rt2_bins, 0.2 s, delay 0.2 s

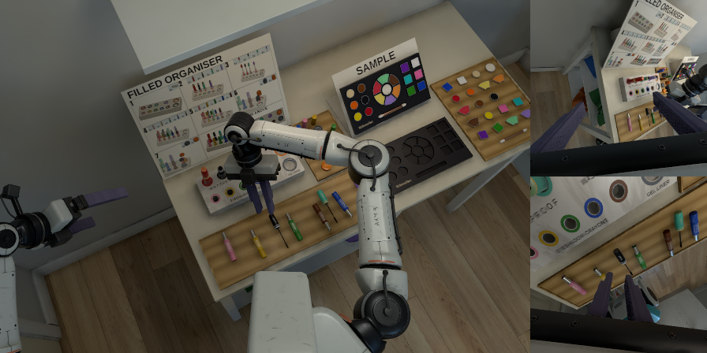R 422 -254 101, -49 11 -86, -70 -64 31, 23. L 607 65 262, 9 -67 -74, -21 -74 64, 128. Base. Camera 105 -12 1284, 30 -23 -92, -62 -78 -1

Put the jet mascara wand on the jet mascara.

0 120 125 114 155 125 168 209 128 128 128 128 128 128 0 128 128 128
